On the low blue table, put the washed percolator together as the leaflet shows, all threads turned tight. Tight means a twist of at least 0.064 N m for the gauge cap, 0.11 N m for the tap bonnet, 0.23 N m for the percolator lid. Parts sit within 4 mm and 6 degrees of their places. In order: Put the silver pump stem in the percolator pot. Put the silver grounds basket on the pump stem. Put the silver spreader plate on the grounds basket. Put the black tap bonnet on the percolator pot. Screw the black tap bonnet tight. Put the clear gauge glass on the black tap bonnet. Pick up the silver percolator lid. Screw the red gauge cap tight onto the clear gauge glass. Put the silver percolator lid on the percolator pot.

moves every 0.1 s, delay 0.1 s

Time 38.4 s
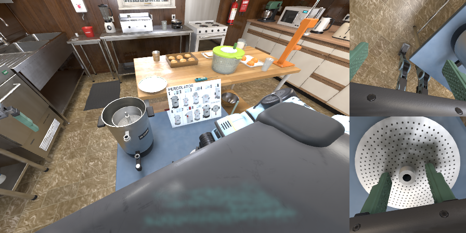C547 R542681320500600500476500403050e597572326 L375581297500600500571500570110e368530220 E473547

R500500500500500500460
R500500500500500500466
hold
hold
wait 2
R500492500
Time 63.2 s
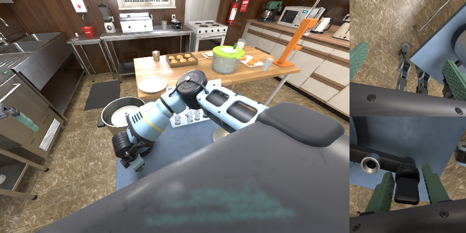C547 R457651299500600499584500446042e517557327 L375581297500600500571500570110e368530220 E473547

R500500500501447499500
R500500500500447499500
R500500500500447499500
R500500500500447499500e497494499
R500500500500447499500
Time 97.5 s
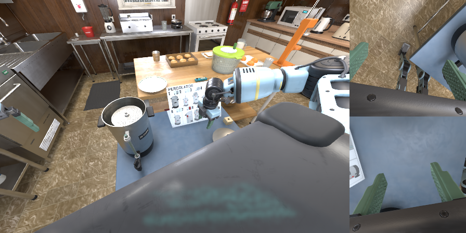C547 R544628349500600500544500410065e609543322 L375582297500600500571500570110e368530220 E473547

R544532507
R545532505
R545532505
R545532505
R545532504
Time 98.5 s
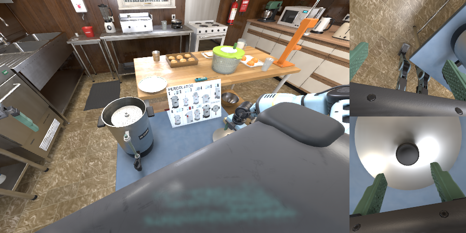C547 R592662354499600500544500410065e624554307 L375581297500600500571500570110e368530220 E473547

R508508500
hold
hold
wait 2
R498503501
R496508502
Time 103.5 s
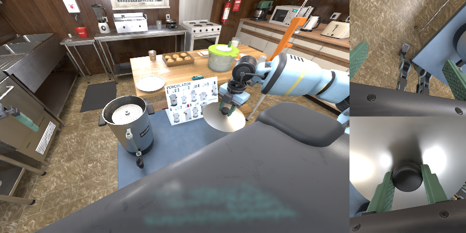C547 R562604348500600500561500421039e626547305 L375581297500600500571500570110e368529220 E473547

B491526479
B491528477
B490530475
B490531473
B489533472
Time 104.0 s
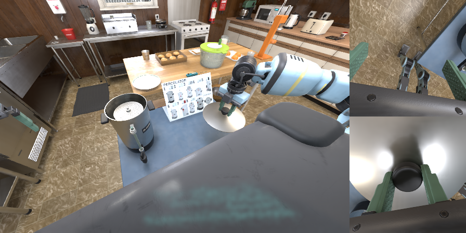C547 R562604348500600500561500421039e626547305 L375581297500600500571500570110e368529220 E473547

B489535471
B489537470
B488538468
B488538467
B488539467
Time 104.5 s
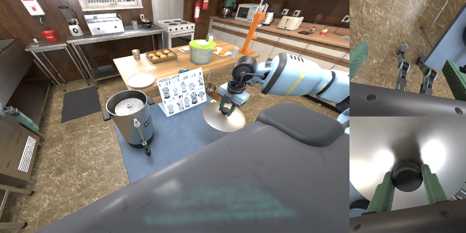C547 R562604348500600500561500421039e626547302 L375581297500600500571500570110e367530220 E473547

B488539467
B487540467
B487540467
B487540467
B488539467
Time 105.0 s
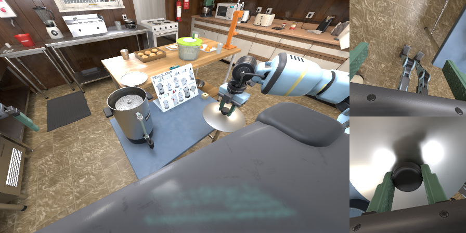C547 R562604348500600500561500421039e626547302 L375581297500600500571500570110e366529220 E473547

B488538467
B488538468
B488537469
B489536470
B489534471
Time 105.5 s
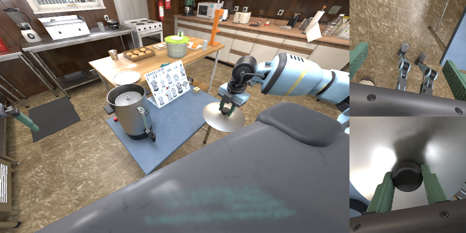C547 R562604348500600500561500421039e626547305 L375581297500600500571500570110e368530220 E473547

B490533473
B490531474
B491529475
B491527477
B492524480
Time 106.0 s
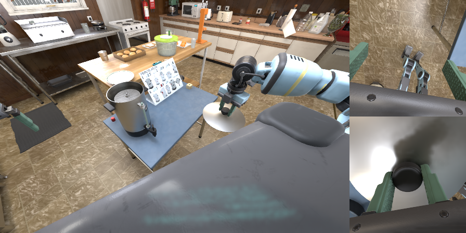C547 R562604348500600500561500421039e626547305 L375581297500600500571500570110e368530220 E473547

B493522482
B494520483
B494517485
B495514488
B496511491
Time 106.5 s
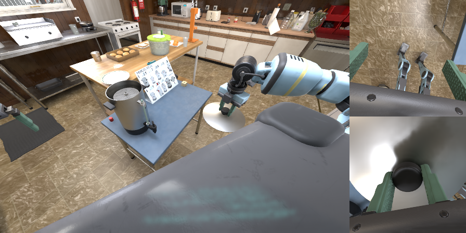C547 R562604348500600500561500421039e627547305 L375581297500600500571500570110e368530220 E473547

B497509493
B498506495
hold
B500501498
B502503496
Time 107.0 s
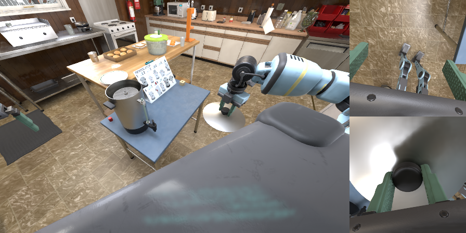C547 R563604348500600500561500421039e627547305 L375581297500600500571500570110e368530220 E473547

B504506493
B505510490
B507513486
B509515483
B511518479
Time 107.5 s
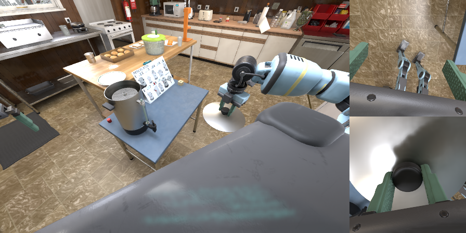C547 R562604348500600500561500421039e626547305 L375581297500600500571500570110e368530220 E473547

B513521476
B515523473
B516525471
B517528469
B518530466
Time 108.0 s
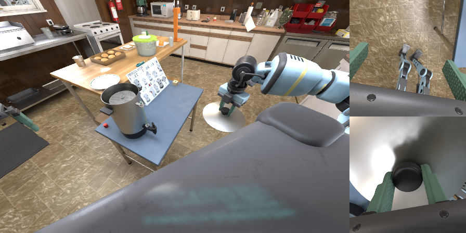C547 R562604348500600500561500421039e626547305 L375581297500600500571500570110e368529220 E473547

B520531464
B521533462
B522534460
B523535458
B524537457
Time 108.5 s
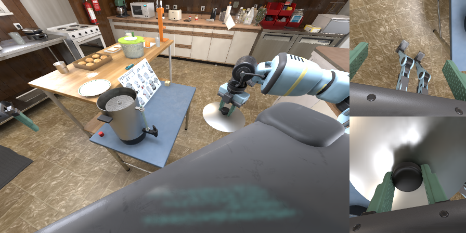C547 R562604348500600500561500421039e625547303 L375581297500600500571500570110e366530222 E473547

B524538457
B524538456
B525538456
B525538456
B525538456
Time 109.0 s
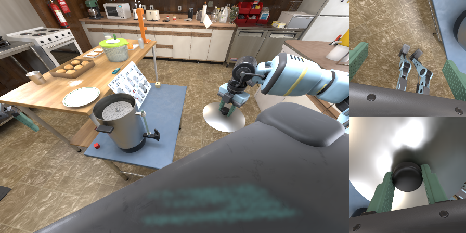C547 R562604348500600500561500421039e625547303 L375581297500600500571500570110e365530223 E473547

B524537456
B524537457
B523536458
B522535459
B522534460
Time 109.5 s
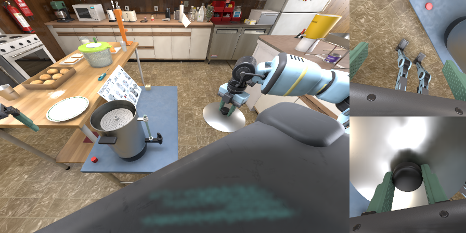C547 R562604348500600500561500421039e626547303 L375581297500600500571500570110e366529222 E473547

B521533462
B519531465
B518528467
B517526469
B515524472
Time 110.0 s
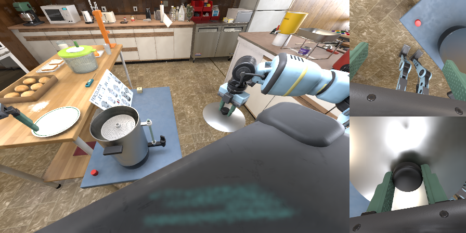C547 R563604348500600500561500421039e627547305 L375581297500600500571500570110e368530220 E473547

B513522475
B512519478
B510517481
B508514484
B507511487
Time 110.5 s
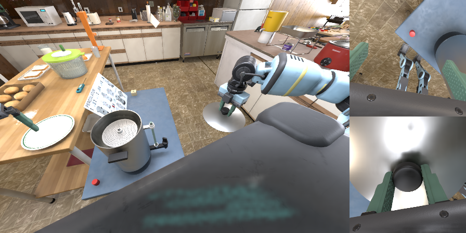C547 R562604348500600500561500421039e627547305 L375581297500600500571500570110e368529220 E473547

B505508491
B503505495
hold
hold
hold
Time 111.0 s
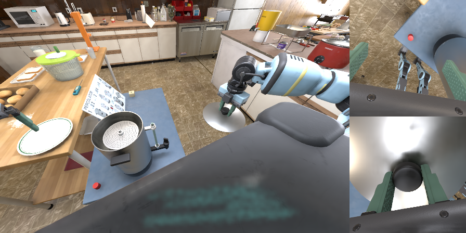C547 R563604348500600500561500421039e627547305 L375581297500600500571500570110e368530220 E473547

E508499
E532495
E566490
E596485
E613482
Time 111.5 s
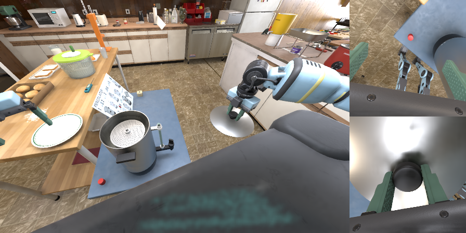C546 R581605336500600500547500412039e637548283 L388582317500600500582500558110e368530242 E483546

E610482
E589486
E554492
hold
hold
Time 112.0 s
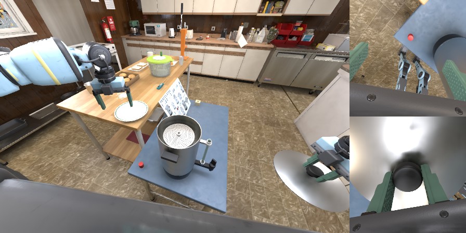C542 R622607286500600500501500400039e647549213 L442584359500600500599500513110e390532302 E510542

hold
hold
hold
hold
L501508498500500500492
L502518495500500500472
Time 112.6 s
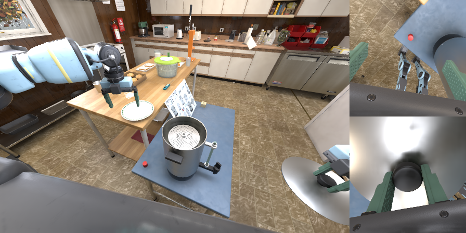C541 R623607284500600500499500400039e647549211 L444585360500600500599500511109e391532303 E511542

L503533490
L504545487500499500465
L505551485
L506552485500500500484e497517501
L506552485e500516502
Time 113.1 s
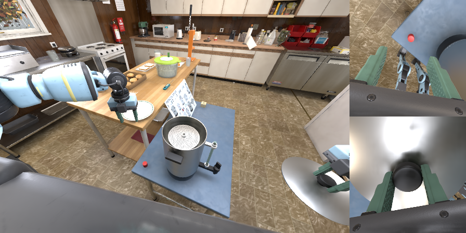C541 R623607284500600500499500400039e647549211 L447605354500600500599500512053e389539303 E511542

L506553485e502518503
L506552486
L505553486
L504552487
L504552487
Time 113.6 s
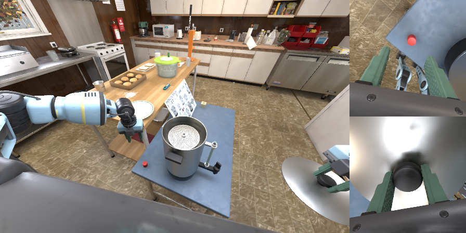C541 R623607284500600500499500400039e647549211 L450634346500600499599500512052e390550305 E511542

L504553486
L503552486501499500500e511522505
L503551488
L503548489
L502537491
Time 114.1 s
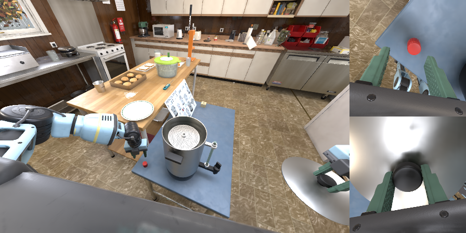C541 R623607284500600500499500400039e647549211 L452663339500600500599500513052e395563307 E511542

L501523495
L500511498
hold
hold
hold
L503503500
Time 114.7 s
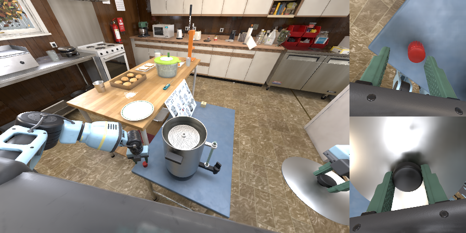C541 R623607284500600500499500400039e647549211 L453672337500600500599500513052e398569308 E511542

L506507500
L508512500
L508516500500501501500
L505515500
L501512500
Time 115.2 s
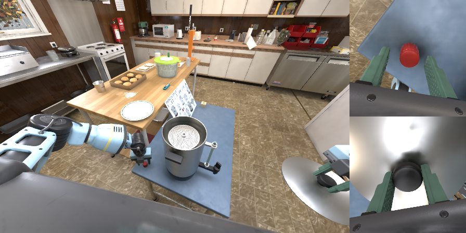C541 R623607284500600500499500400039e647549211 L456679336499600500599501512052e403574309 E511542

hold
L500502500
L500500500
L500500500500500500472
L500500500
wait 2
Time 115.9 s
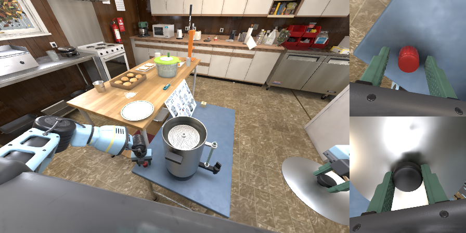C541 R623607284500600500499500400039e647549211 L456680337499600500599501512052e404575309 E511542

hold
hold
hold
hold
L500500500500500500495
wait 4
L500492500
L500481499500499500500
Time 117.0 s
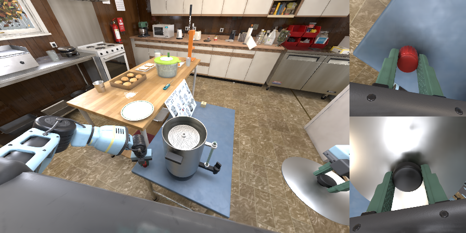C541 R623607284500600500499500400039e647549211 L456680337499600500599501512028e404575309 E511542

L500466498500494500500
L499455496500488500500e483474497
L499448494501483500500e481471495
L499447492501479500500e480473493
L500448490501476501500
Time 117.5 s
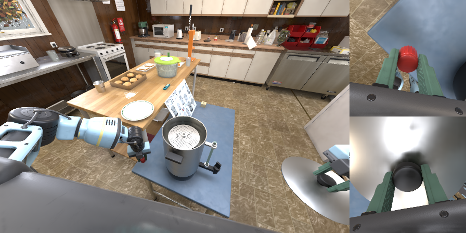C541 R623607285500600500499500400039e647549211 L456658335500600502595500532028e394561307 E511542

L501447490501474502500
L503446490501472502500
L505447488501471502500
L507447488501470502500
L510448489501468502500e503477502
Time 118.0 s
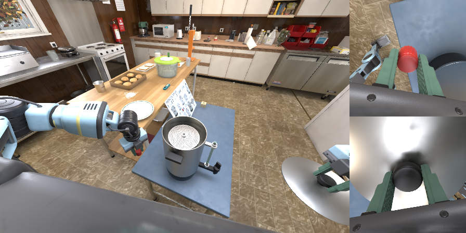C541 R623607284500600500499500400039e647549211 L457631330497600503571500571028e389552304 E511542

L515450489501467503500e511475507
L521451489501467503500e518476511
L527454491501466503500e525476514
L532458492501465503500
L539462495500465503500
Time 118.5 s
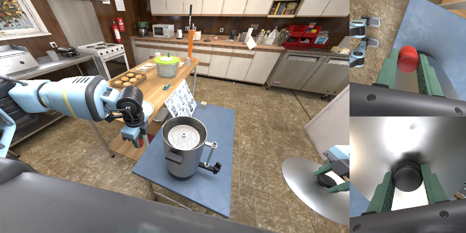C541 R623607284500600500499500400039e647549211 L468601323491600501510500599028e399536310 E511542

L543467496500466503500
L547472497500466503500
L549476499500466503500e550480510
L551481500500466502500
L553484501500467502500
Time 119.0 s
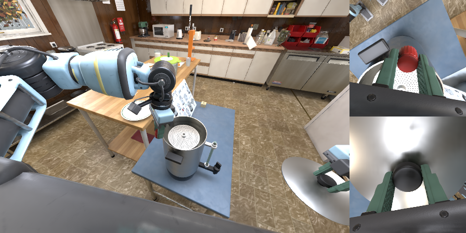C541 R623607284500600500499500400039e647549211 L490586321487599494454500589028e420528316 E511542

L554489502499468501500
L555492502499470501500
L556497503500471501500
L556503503500473501500
L554511503499475500500
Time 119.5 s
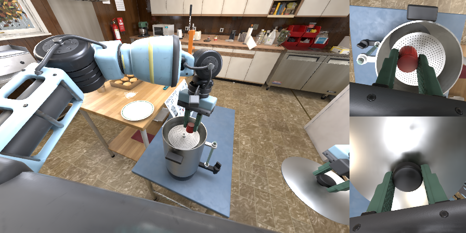C541 R623607284500600500499500400039e647549211 L520581322491598484412499548028e449524317 E511542

L550520504499476500500
L539529504500479500500
L528534503500484499500
L514530502500490499500
L504521501
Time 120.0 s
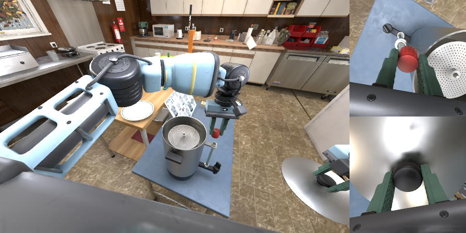C541 R623607284500600500499500400039e647549211 L544593323497598479400499509028e471533314 E511542

L500510501
hold
L499501500
hold
hold
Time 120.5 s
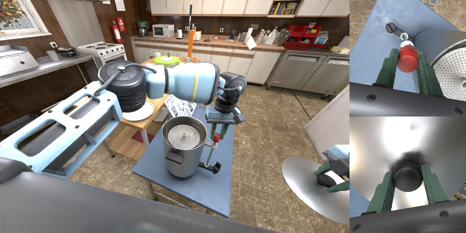C541 R623607284500600500499500400039e647549211 L545598323499598479400500505028e472536314 E511542

L500501499
L500503498
L500505499
L500505500
L500504500
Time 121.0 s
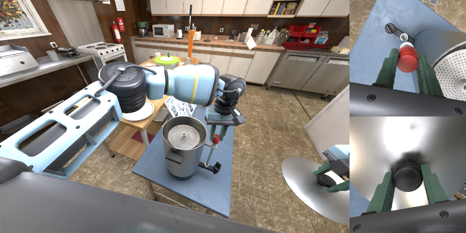C541 R623607284500600500499500400039e647549211 L545600323499598479400500505028e472537314 E511542

L500504500
L500504500
L500504500
L500504500
L500504500
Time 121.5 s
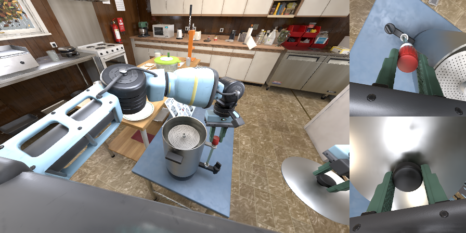C541 R623607284500600500499500400039e647549211 L546602322499598479400500505028e472538314 E511542

L499503499
L499502498
L499502497
L499502496
L500502497
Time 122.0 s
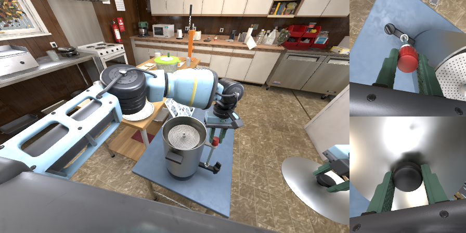C541 R623607284500600500499500400039e647549211 L545603322499598480400500505028e471538314 E511542

L499502497501500500500
L499502498505500500500e498491500
L499502498510500500500
L499502498513500500500
L498501499513500500500
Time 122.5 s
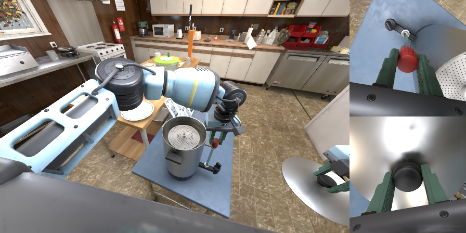C541 R623607284500600500499500400039e647549211 L545604321500600493400500505028e470533314 E511542

L499501500508500500500
L499502500
hold
hold
L498502500500503501500
L498501500500518501500
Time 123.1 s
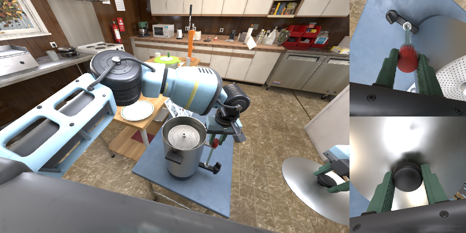C541 R623607284500600500499500400039e647549211 L546604321500600500400500505028e470531313 E511542

L499501500499532500500
L499501499499538500500
L499501499500540501500
L499501499500540501500
L499501499499539501500
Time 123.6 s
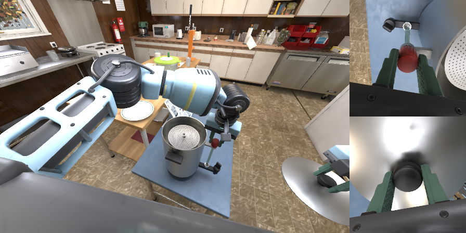C541 R623607284500600500499500400039e647549211 L546604321500600501417500556028e469533314 E511542

L499501499499540501500
L499501499499540501500
L500501499499540500500
L500501498499539500500
L500501498499539500500
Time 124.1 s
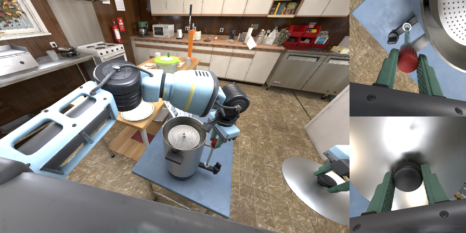C541 R623607284500600500499500400039e647549211 L545604321500600501476500597028e469536315 E511542

L500501498499540501500
L500501498499540501500
L500501498499540500500
L500501497498540500500
L500501497498539501500
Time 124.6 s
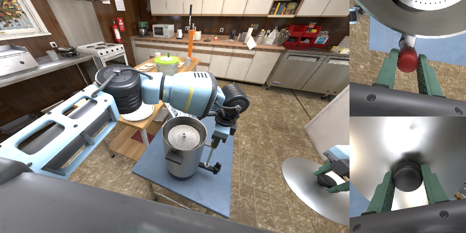C542 R623607284500600500499500400039e647549211 L545604321501600501554499584028e468539316 E511542

L500501497499539501500
L500501497499540501500
L500501497498540501500
L499501497498540501500
L499501497498540501500
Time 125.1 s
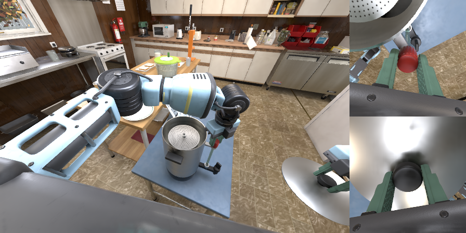C542 R623607284500600500499500400039e647549211 L545604321501600501594499533028e468541316 E511542

L499501497499540501500
L499501497499540501500
L499501497498539501500
L499501497498539501500
L499501497499540501500
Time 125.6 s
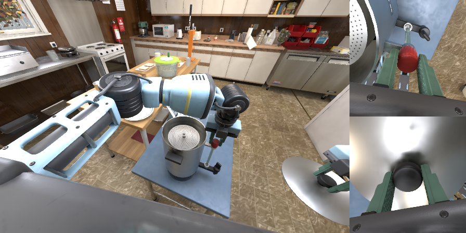C542 R623607284500600500499500400039e647549211 L546604321501600500592499461028e468543316 E511542

L499501497499540501500
L499501497499540501500
L499501497499540501500
L499501498499532501500
L499501498499516501500
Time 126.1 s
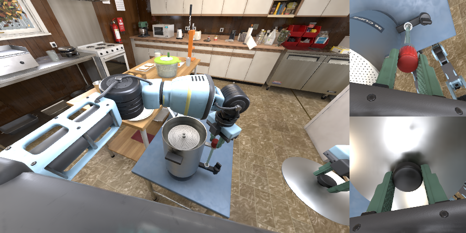C542 R623607284500600500499500400039e647549211 L546604321501600500536500407028e468545316 E511542

L498501497499505501500
hold
hold
L500500500500500500500
hold
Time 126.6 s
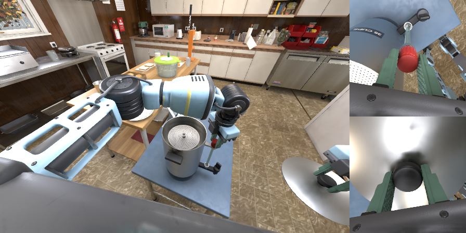C542 R623607284500600500499500400039e647549211 L546604321501600500528500404028e468545316 E511542

hold
hold
L500500500
hold
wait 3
L499501499500500500510
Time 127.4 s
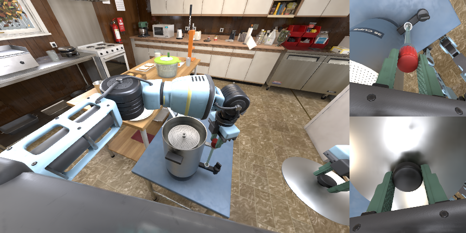C541 R623607284500600500499500400039e647549211 L546604321501600500528500404028e468545316 E511542

L498501498500496501500
L499501498500477501500
L500500499500458500500
L500500500500449500500
L499500500501448500500
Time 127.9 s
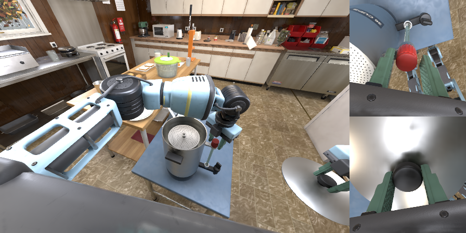C541 R623607284500600500499500400039e647549211 L545605321500600500565500424038e468545316 E511542

L500500500501448500500
L500500500501447500500
L500500500500447500500
L500500500500448499500
L500500500501447500500
